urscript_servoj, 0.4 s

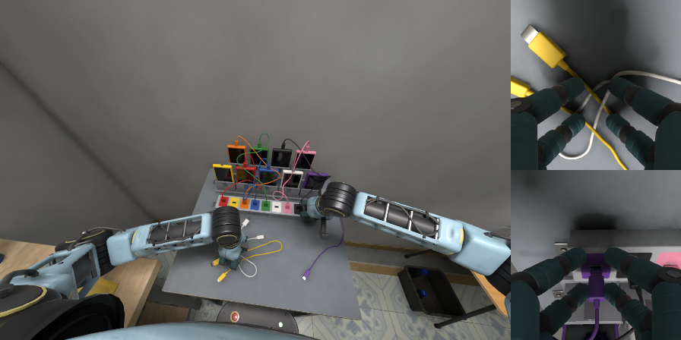R joints 58 51 -82 120 44 -77 -19, 450 -157 65, 35 1 -94, -1 100 1, 14, tips 19 -15 131, 19 15 131, -19 14 132, -19 -13 131. L joints 29 39 -68 127 42 -98 -117, 291 98 20, 0 0 -100, 98 -20 0, 19, tips 19 18 131, 19 -18 131, -19 -18 131, -19 18 131. Torso joints 744. Base. Camera 131 9 622, 66 8 -75, 13 -99 0
servoj([1.0071, 0.8869, -1.4334, 2.0900, 0.7717, -1.3464, -0.3292]) # right
rq_move(223) # right
set_thumb([0.019, -0.015, 0.131]) # right
set_index([0.019, 0.015, 0.131]) # right
set_middle([-0.019, 0.014, 0.132]) # right
set_ring([-0.019, -0.013, 0.131]) # right
servoj([0.5119, 0.6765, -1.1922, 2.2157, 0.7243, -1.7173, -2.0340]) # left
rq_move(210) # left
set_thumb([0.019, 0.018, 0.131]) # left
set_index([0.019, -0.018, 0.131]) # left
set_middle([-0.019, -0.018, 0.131]) # left
set_ring([-0.019, 0.018, 0.131]) # left
set_torso([0.744])
set_base([0.000, 0.000, 0.0000])

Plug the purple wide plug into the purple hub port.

servoj([0.9922, 0.8820, -1.4420, 2.0733, 0.7497, -1.3267, -0.3276]) # right
rq_move(222) # right
set_middle([-0.019, -0.001, 0.125]) # right
set_ring([-0.019, 0.002, 0.124]) # right
servoj([0.5117, 0.6766, -1.1935, 2.2147, 0.7221, -1.7164, -2.0345]) # left
rq_move(211) # left
set_middle([-0.019, -0.019, 0.132]) # left
set_ring([-0.019, 0.017, 0.131]) # left
